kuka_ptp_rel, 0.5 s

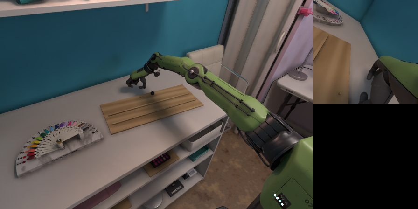R joints -52 99 24 51 111, 340 -807 45, 8 -9 -99, 95 -30 10, 20, tips 17 22 107, 17 71 108, 6 43 74, -10 40 66. Torso joints 557. Base. Camera 517 68 659, -26 -73 -64, -95 30 4

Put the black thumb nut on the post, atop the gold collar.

PTP_REL {A1 -2.58, A2 -0.31, A3 -3.98, A4 6.38, A5 1.56}
GRIP(19.9)
